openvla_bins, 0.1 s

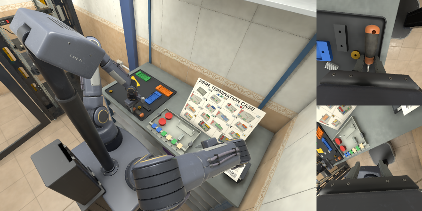R 194 219 707, -26 32 91, 33 92 -23, 56. L -173 28 1135, -3 65 76, -68 54 -50, 30. Base. Camera 902, 2 -65 -76

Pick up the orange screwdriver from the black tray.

124 121 137 140 120 130 129 128 122 122 128 128 128 5 128 128 128
